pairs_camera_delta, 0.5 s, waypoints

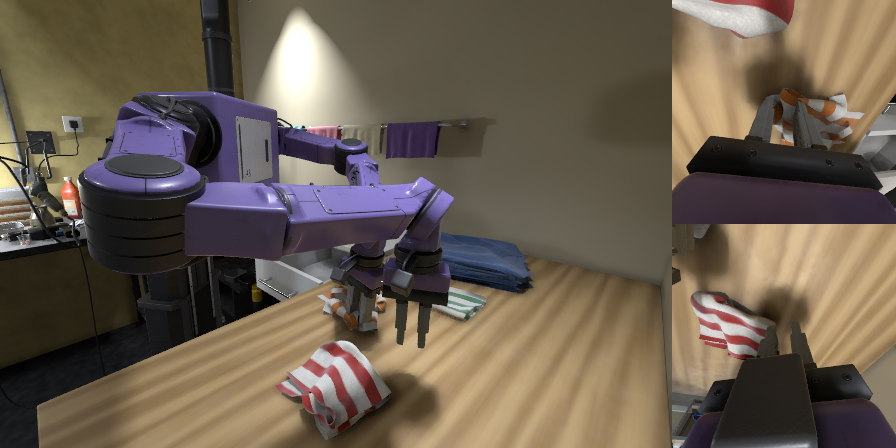R 122 181 494, -1 97 26, 96 8 -26, 22. L 51 192 668, -8 91 40, -63 -36 69, 30. Base. Camera 1230, 1 -97 -26

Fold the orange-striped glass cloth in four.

R: position x=-1 y=-1 z=+1 | L: position x=-3 y=+25 z=+8 rotation rx=+1.8 ry=-0.5 rz=+1.9 | base forward=+0 left=+0 turn_left=+0.0
